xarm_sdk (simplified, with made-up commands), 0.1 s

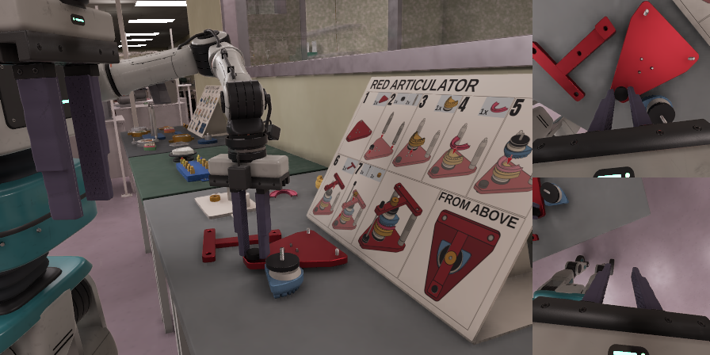R 345 -275 1139, 0 0 -100, -3 -100 0, 43. L 450 34 939, -1 0 -100, 96 -28 -1, 27. Base. Camera 557 -610 1238, -11 96 -25, 99 10 -7
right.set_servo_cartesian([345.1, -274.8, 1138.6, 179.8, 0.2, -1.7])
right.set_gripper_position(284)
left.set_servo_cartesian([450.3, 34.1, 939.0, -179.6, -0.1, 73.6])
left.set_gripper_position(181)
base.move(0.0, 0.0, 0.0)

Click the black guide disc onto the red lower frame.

right.set_servo_cartesian([344.8, -274.9, 1138.5, 179.8, 0.1, -1.7])
left.set_servo_cartesian([450.2, 34.2, 937.0, -180.1, 0.0, 73.6])
left.set_gripper_position(260)
base.move(-0.1, 0.0, 0.0)
